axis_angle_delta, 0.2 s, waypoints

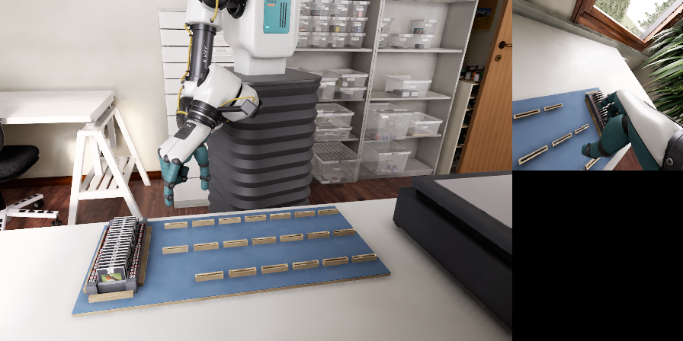R 401 -379 152, 0 -1 -100, 41 -91 1, 52, tips 15 1 125, 15 93 126, 6 43 74, -10 40 66, -21 39 59. Base. Camera 999 -535 460, -82 42 -39, 45 89 2

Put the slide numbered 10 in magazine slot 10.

position: 0.2 0.7 0.0; rotation: 0.13 0.05 0.99 2.3; gripper: 5.3; thumb: 0.0 -0.1 0.0; index: 0.0 0.1 0.0; middle: 0.0 0.0 0.0; ring: 0.0 0.0 0.0; little: 0.1 0.0 -0.1
base: 0.0 0.0 0.0
